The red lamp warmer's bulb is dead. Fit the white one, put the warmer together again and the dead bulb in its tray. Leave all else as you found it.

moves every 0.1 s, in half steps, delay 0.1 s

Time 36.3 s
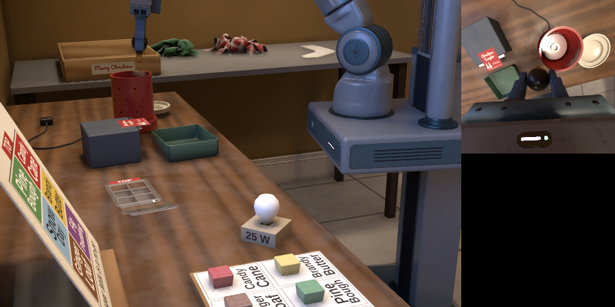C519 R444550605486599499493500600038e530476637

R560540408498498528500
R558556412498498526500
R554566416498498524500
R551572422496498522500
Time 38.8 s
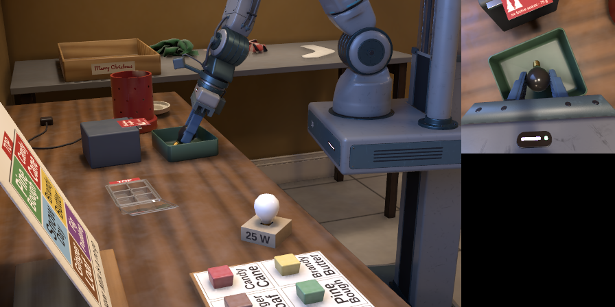C519 R469597572453588495490500600038e532472607

R504506500
hold
hold
hold
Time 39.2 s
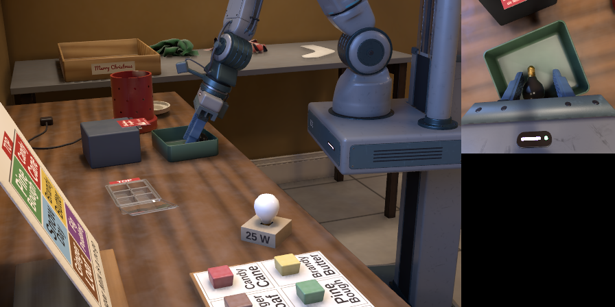C519 R471599573453588495490500599052e530473607

hold
hold
hold
hold
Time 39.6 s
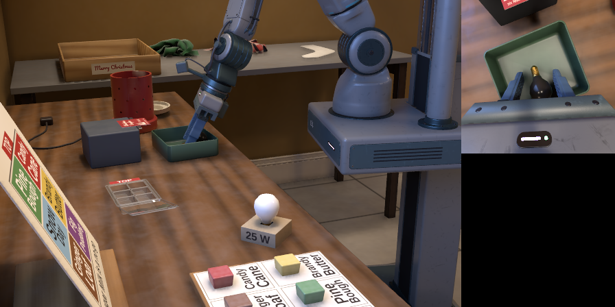C519 R471599573453588495490500600052e530473607

R500494500
R500468500
R500440500500500500506
R500418498500496496500e560466528
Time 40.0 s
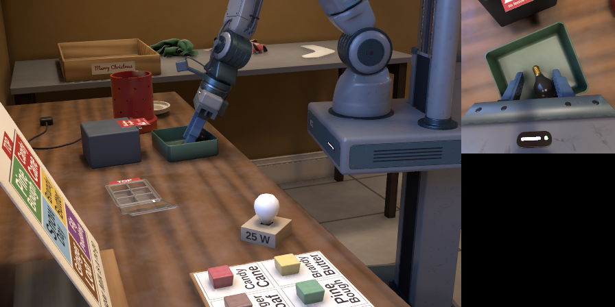C519 R470597573453588495490500600052e533471607

R500414498502492494500e553472548
R502416494501488490500e548478551
R517428457501482488500e532486528
R532444414503478484500e509496507
